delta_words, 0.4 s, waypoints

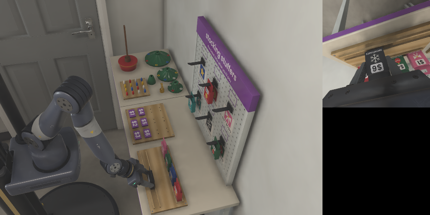R -59 1120 681, 62 77 15, -24 1 97, 55. Base. Camera 1177, 0 71 71, 100 0 0

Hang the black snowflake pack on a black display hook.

R right 21 up 84 away 25 tipnear 4 cw 1 tipright 4 close 2 B500500500
